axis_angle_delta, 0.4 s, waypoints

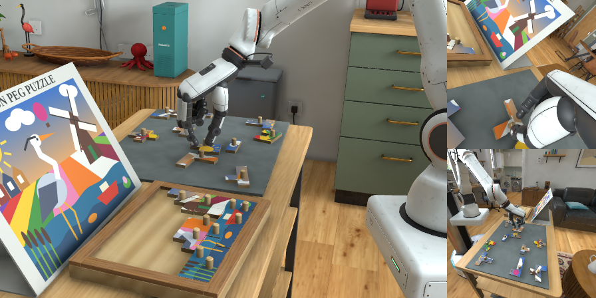R 542 -293 822, 0 0 -100, 96 26 0, 3, tips 21 49 177, 22 85 178, 9 62 105, -14 57 93, -30 55 84. Base. Camera 555 983 1301, -5 -93 -37, -100 4 3

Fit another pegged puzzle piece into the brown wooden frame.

position: 0.0 0.2 -2.3; rotation: -0.09 0.06 -0.99 0.5; gripper: 0.3; thumb: 0.0 0.0 0.0; index: -0.1 0.0 0.0; middle: 0.0 0.0 0.0; ring: 0.0 0.0 0.0; little: 0.0 0.0 0.0
base: 0.0 0.0 0.0
